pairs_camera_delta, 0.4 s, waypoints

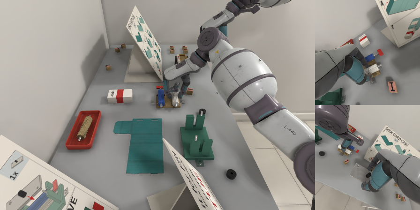R 232 -241 823, 1 78 62, -100 1 0, 32, tips 21 22 153, 22 92 155, 9 56 78. L 71 -41 762, 1 78 63, 100 -5 4, 8, tips 22 -36 153, 24 -76 155, 8 -54 87. Camera 482, -1 -78 -63

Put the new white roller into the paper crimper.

R: position x=+0 y=-1 z=-1 grip=-15 thumb thumb_x=+1 thumb_y=+21 thumb_z=-4 index index_x=+3 index_y=-20 index_z=-4 middle middle_x=+0 middle_y=+0 middle_z=+0 | L: position x=+3 y=-49 z=-54 rotation rx=+0.1 ry=+0.0 rz=+0.1 grip=-8 thumb thumb_x=+2 thumb_y=-16 thumb_z=-4 index index_x=+3 index_y=+17 index_z=-5 middle middle_x=+0 middle_y=+0 middle_z=-6
